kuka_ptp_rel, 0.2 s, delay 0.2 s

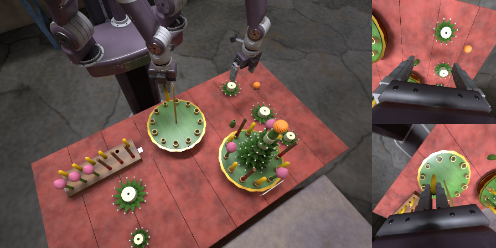R joints -42 13 25 114 -1 28 78, 301 24 1043, 1 -1 -100, 58 82 0, 15. L joints 29 33 7 116 0 24 -29, 372 365 1005, 0 0 -100, 0 100 0, 94. Torso joints 808. Base. Camera 766 -149 1662, -40 23 -89, 50 86 0

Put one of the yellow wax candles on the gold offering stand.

R: PTP_REL {A1 -0.39, A2 8.21, A3 -2.48, A4 -9.65, A5 0.57, A6 3.81, A7 -5.34}
R: GRIP(0.0)
L: PTP_REL {A1 -0.04, A2 -0.11, A3 0.02, A4 0.13, A5 -0.03, A6 -0.07, A7 0.06}
